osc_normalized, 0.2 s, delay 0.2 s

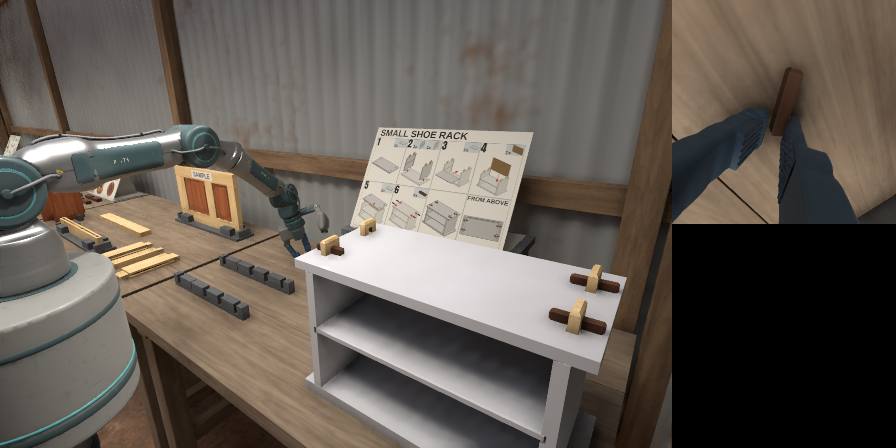R 764 -243 792, 13 -25 -96, 43 -86 28, 17. Base. Camera -374 -787 1361, 88 34 -33, 34 -94 -5

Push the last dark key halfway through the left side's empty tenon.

[-0.002, 0.002, 0.001, 0.000, 0.000, 0.000, 0.81, 0.000, 0.000, 0.000]
